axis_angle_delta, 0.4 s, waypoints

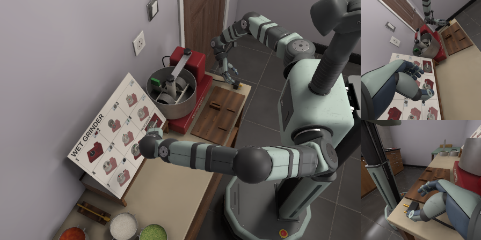R 271 -431 871, -73 27 -63, 35 94 0, 51, tips 13 7 104, 20 71 105, 5 71 105, -8 34 55. L 564 150 1146, 1 0 -100, -17 98 0, 45, tips 12 -11 104, 18 -68 106, 3 -68 105, -10 -69 102. Base. Camera 406 650 2085, 8 -55 -83, -99 -10 -4

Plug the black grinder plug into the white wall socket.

right position: -1.3 0.5 -4.4; rotation: 0.08 -0.08 0.99 0.8; gripper: 5.1; thumb: 0.0 0.0 0.0; index: 0.0 0.0 0.0; middle: 0.0 0.0 0.0; ring: 0.0 0.0 -0.1
left position: -0.1 0.0 0.0; thumb: 0.0 0.0 0.0; index: 0.0 0.0 0.0; middle: 0.1 0.0 0.0; ring: 0.0 0.0 0.0
base: 0.0 0.0 0.0
